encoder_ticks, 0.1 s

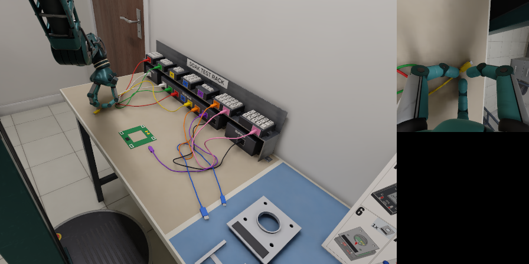R joints -61 19 63 -27 -105 -100, 233 256 18, -42 -25 -87, -82 52 24, 17, tips 0 -17 136, 14 8 137, -15 9 137. Torso joints 781. Base. Camera -30 -603 554, 56 57 -60, 76 -64 9
1350,2267,2767,1745,855,907,17,0,-17,136,14,8,137,-15,9,137,781,0,0,2048

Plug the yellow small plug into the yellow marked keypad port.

1353,2261,2751,1759,865,933,17,0,-17,136,14,8,137,-15,9,137,781,0,0,2048
